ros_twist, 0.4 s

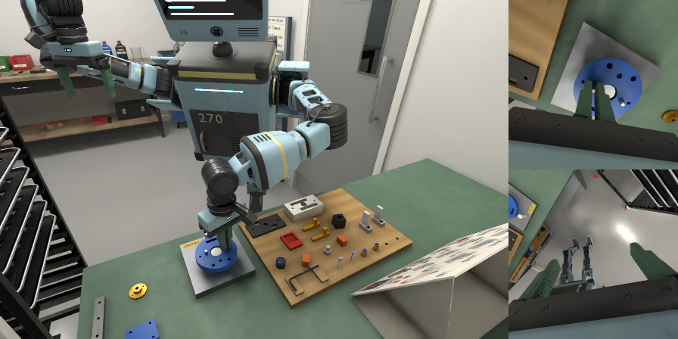R 410 -257 409, 0 0 -100, 0 -100 0, 110. L 545 126 71, 0 0 -100, 79 -62 0, 6. Base. Camera 1008 296 603, -83 -16 -53, -19 98 0

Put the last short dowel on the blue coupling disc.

right_twist: {linear: {x: 0.000, y: 0.000, z: 0.000}, angular: {x: 0.00, y: 0.00, z: 0.00}}
right_gripper: {position: 0.110}
left_twist: {linear: {x: -0.001, y: -0.001, z: -0.006}, angular: {x: 0.00, y: 0.00, z: 0.00}}
left_gripper: {position: 0.000}
cmd_vel: {linear: {x: 0.000, y: 0.000}, angular: {z: 0.000}}
